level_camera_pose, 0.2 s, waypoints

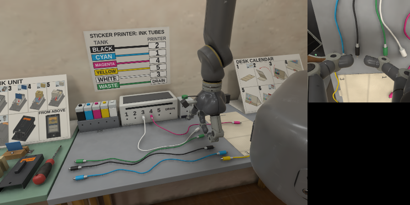R 176 342 524, 0 100 3, -12 -3 99, 18, tips 0 -22 158, 30 122 159, 0 20 160, -30 125 157. Base. Camera 405, -2 36 93, 100 6 0
R544585381500600503488497599018t500500500i500500500m500500500r500500500 B500500500

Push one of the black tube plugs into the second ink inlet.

R541597381500600503484497599019i500503497m500501501
